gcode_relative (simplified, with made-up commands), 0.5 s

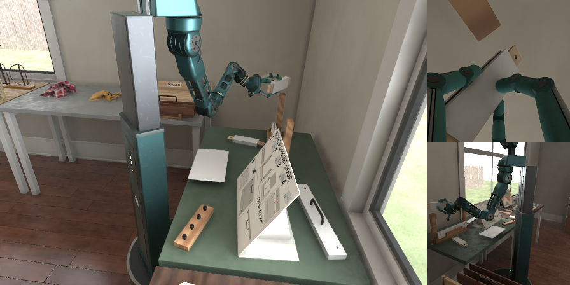R 618 41 315, 90 -44 0, 20 41 89, 38, tips 0 -36 152, 4 2 141, -35 20 152. Base. Camera -389 -1009 712, 46 76 -47, 86 -51 2

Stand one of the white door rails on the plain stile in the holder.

G91 G1 X5.1 Y51.7 Z-6.2 A-19.1 B21.7 C8.8 S23.1
